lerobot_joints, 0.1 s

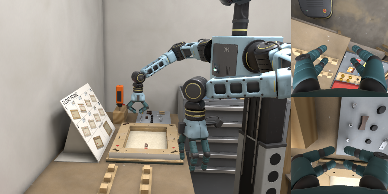R joints 69 87 -98 97 -94 60 21, 383 -480 47, 2 2 -100, -98 18 -2, 17, tips 19 -17 109, 19 17 109, -19 16 109, -19 -16 109. L joints 64 81 -76 119 -99 82 129, 391 336 137, 0 0 -100, 0 100 0, 59, tips 18 38 131, 19 -38 131, -19 -38 131, -19 38 131. Torso joints 805. Base. Camera 716 1031 503, -24 -95 -22, -97 24 1
{"right_j1.pos": 69.0, "right_j2.pos": 86.9, "right_j3.pos": -97.7, "right_j4.pos": 96.9, "right_j5.pos": -94.2, "right_j6.pos": 60.1, "right_j7.pos": 21.1, "right_grip.pos": 15, "right_thumb_x.pos": 18.6, "right_thumb_y.pos": -16.7, "right_thumb_z.pos": 108.8, "right_index_x.pos": 18.6, "right_index_y.pos": 16.6, "right_index_z.pos": 108.8, "right_middle_x.pos": -18.6, "right_middle_y.pos": 16.1, "right_middle_z.pos": 108.8, "right_ring_x.pos": -18.6, "right_ring_y.pos": -16.2, "right_ring_z.pos": 108.8, "left_j1.pos": 63.7, "left_j2.pos": 80.6, "left_j3.pos": -76.1, "left_j4.pos": 119.0, "left_j5.pos": -99.4, "left_j6.pos": 81.6, "left_j7.pos": 128.5, "left_grip.pos": 53, "left_thumb_x.pos": 18.4, "left_thumb_y.pos": 37.7, "left_thumb_z.pos": 131.3, "left_index_x.pos": 18.6, "left_index_y.pos": -37.8, "left_index_z.pos": 130.9, "left_middle_x.pos": -18.6, "left_middle_y.pos": -37.9, "left_middle_z.pos": 130.8, "left_ring_x.pos": -18.6, "left_ring_y.pos": 37.9, "left_ring_z.pos": 130.8, "t1.pos": 804.8, "forward.pos": 0.0, "left.pos": 0.0, "turn_left.pos": 0.0}

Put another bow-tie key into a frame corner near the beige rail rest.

{"right_j1.pos": 66.6, "right_j2.pos": 95.1, "right_j3.pos": -98.4, "right_j4.pos": 96.9, "right_j5.pos": -91.4, "right_j6.pos": 57.5, "right_j7.pos": -12.4, "right_grip.pos": 15, "right_thumb_x.pos": 18.6, "right_thumb_y.pos": -16.5, "right_thumb_z.pos": 108.8, "right_index_x.pos": 18.6, "right_index_y.pos": 16.5, "right_index_z.pos": 108.9, "right_middle_x.pos": -18.6, "right_middle_y.pos": 15.6, "right_middle_z.pos": 108.7, "right_ring_x.pos": -18.6, "right_ring_y.pos": -15.7, "right_ring_z.pos": 108.7, "left_j1.pos": 63.7, "left_j2.pos": 80.6, "left_j3.pos": -76.1, "left_j4.pos": 119.0, "left_j5.pos": -99.4, "left_j6.pos": 81.6, "left_j7.pos": 128.6, "left_grip.pos": 53, "left_thumb_x.pos": 18.4, "left_thumb_y.pos": 37.6, "left_thumb_z.pos": 131.3, "left_index_x.pos": 18.6, "left_index_y.pos": -38.4, "left_index_z.pos": 131.0, "left_middle_x.pos": -18.6, "left_middle_y.pos": -38.2, "left_middle_z.pos": 130.8, "left_ring_x.pos": -18.6, "left_ring_y.pos": 38.2, "left_ring_z.pos": 130.9, "t1.pos": 804.8, "forward.pos": -0.1, "left.pos": 0.0, "turn_left.pos": 0.0}
